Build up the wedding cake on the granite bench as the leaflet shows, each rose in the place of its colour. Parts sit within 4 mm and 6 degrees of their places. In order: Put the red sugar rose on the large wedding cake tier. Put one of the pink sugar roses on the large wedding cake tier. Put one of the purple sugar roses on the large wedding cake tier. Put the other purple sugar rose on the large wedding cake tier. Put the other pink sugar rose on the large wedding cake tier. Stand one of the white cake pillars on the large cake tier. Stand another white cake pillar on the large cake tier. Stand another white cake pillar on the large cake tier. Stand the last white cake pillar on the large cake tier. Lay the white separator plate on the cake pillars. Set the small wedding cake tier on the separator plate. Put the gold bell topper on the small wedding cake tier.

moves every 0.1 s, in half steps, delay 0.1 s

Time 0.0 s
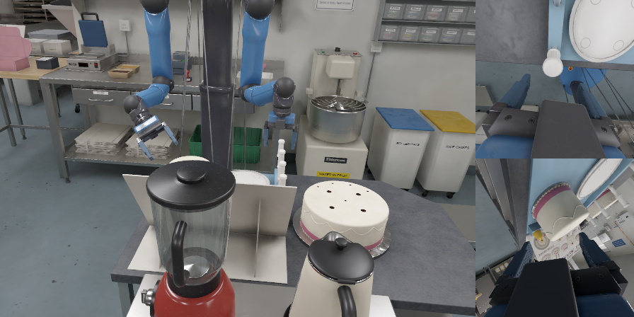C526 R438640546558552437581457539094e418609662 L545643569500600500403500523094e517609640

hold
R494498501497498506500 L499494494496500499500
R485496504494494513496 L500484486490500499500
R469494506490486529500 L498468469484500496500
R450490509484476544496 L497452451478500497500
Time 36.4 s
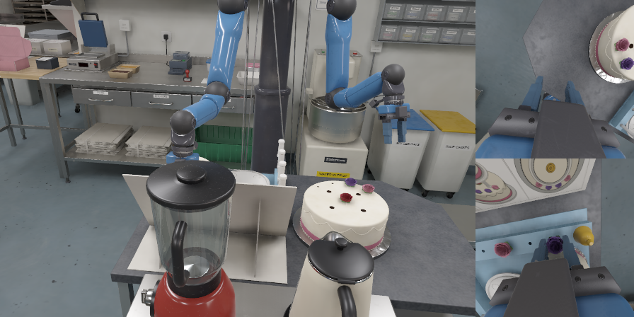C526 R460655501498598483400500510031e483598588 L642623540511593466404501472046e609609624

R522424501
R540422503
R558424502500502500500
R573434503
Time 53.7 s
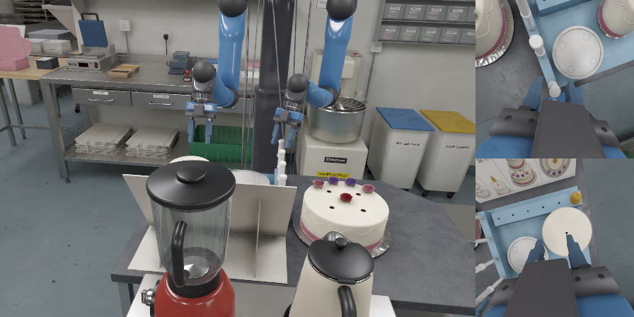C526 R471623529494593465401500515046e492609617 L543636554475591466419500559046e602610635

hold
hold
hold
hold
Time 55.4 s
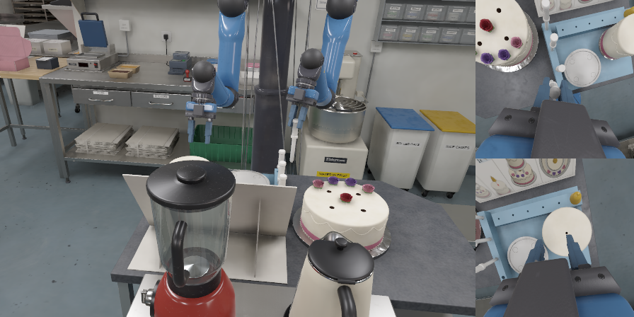C526 R471623529495593465401500515046e492609617 L553610537479591465413499550022e593607616

L552472414499486497500
L551476413499486497500
L551478413498486499500
L551480411498488499500
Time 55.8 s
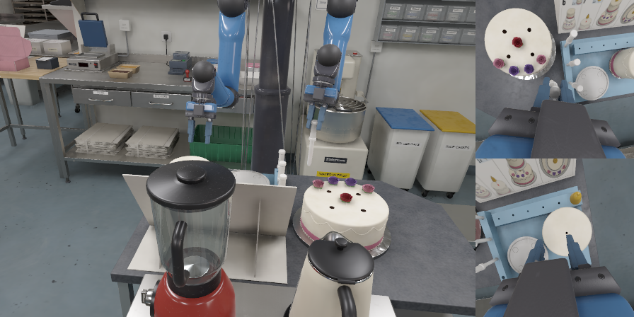C526 R471623529494593465401500515046e492609617 L565604517483591463408500540022e592601600

L552482410500488500500
L552486410500488500500
L552488410497486501500
L553490412497486501500
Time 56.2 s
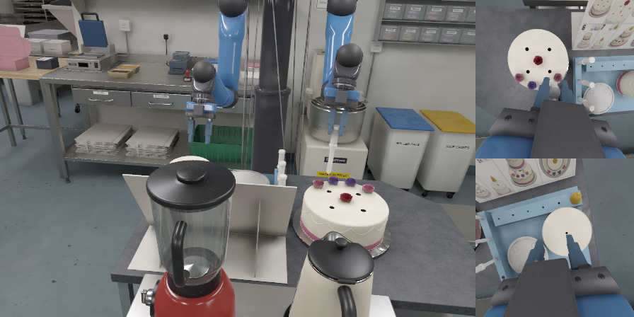C526 R471623529494593465401500515046e492609617 L576601497487592462405499531022e594593586

L553492412498484499500
L552500410498484499500
L550508411496486498500
L544524423496488500500
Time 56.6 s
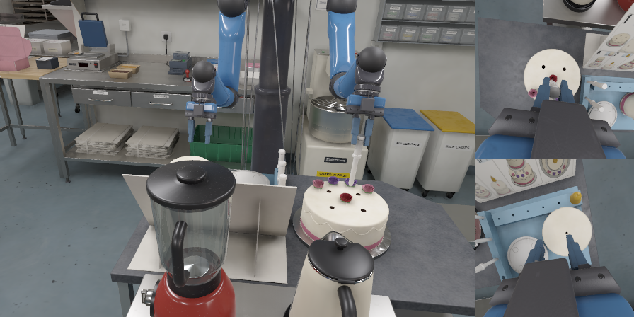C526 R471623529494593465401500515046e492609617 L588600476491591460402499520022e598583573

L534540441497490501500
L519540469
L504528491498498499500
L497516501
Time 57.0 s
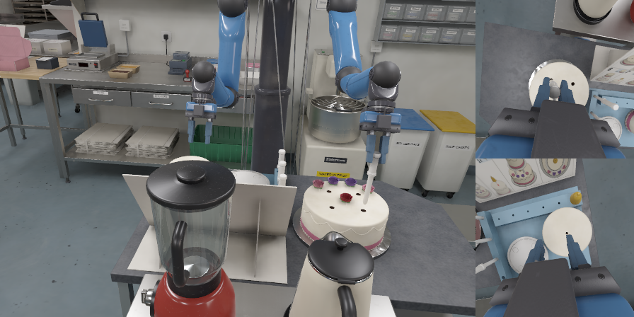C526 R471624529494593465401500515046e492609617 L595608466493591459401499514022e601576567

L497506501
hold
hold
hold
